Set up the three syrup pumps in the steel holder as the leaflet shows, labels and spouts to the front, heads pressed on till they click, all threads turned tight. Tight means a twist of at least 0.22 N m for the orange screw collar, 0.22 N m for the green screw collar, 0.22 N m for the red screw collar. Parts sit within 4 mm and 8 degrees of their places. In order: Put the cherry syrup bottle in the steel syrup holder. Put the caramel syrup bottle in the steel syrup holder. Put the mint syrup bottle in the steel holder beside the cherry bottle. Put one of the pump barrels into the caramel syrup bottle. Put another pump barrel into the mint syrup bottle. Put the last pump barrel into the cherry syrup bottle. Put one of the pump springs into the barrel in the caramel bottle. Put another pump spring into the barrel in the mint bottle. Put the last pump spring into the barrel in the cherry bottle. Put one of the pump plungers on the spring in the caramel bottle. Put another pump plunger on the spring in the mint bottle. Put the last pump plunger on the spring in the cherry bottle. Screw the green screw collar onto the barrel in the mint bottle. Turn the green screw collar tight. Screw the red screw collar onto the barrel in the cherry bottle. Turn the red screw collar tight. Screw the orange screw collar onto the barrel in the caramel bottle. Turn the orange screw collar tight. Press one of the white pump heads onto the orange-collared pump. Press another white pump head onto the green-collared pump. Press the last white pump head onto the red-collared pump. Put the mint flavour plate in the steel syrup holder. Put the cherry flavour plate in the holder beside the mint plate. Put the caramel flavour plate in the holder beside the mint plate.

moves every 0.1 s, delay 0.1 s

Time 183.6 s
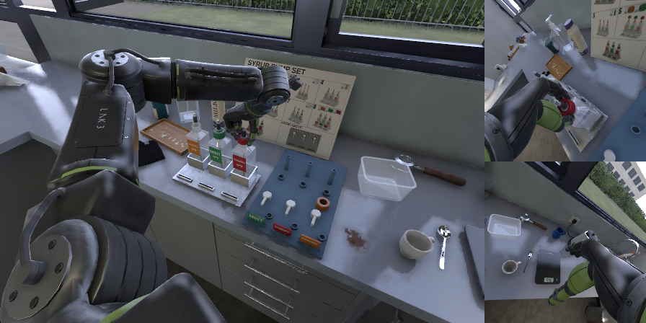C541 R625551303500600500574500567096t515488623i521606624m504606625r487607622l472604602e615542221 L502601391499600500549500413028t515474624i524431625m506431625r490459557l478459552e442542346 E548541

L500500499500556500500
L500500500499556500500r499499499
L499501500499553500500
L499501500500548499500
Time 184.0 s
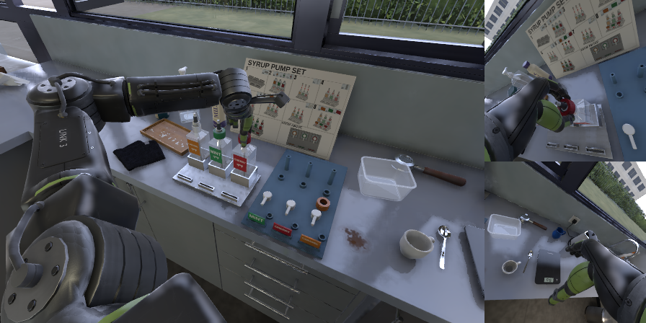C541 R625551303500600500574500567096t515488623i521606624m504606625r487607622l472604602e615542222 L503600391498600500470499404028t516474624i524431625m505431625r490458556l478458551e424551338 E548541

L499501500500545499500t502468488m500516494r500498499
L500501500499542500500
L500501500499541500500t502470488i498516495m500515494
L500501500499541500500
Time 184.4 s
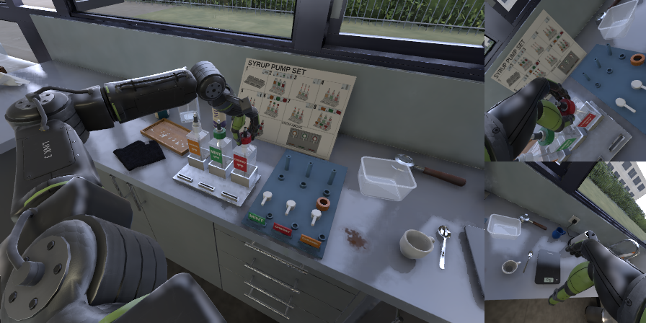C541 R625551303500600500574500567096t515488623i521606624m504606625r487607622l472604602e615542222 L503600392498600501419499442028t516474624i524431625m505431625r490457556l478458550e421553335 E548541

L499501500499541500500t502471489i498515496m500515495
L500501499499537500500t501480494i498509498m500510497
L500500499499522499500t500495500i499502500m500502500
L500500499499505499500t500501500i500498500m500498500
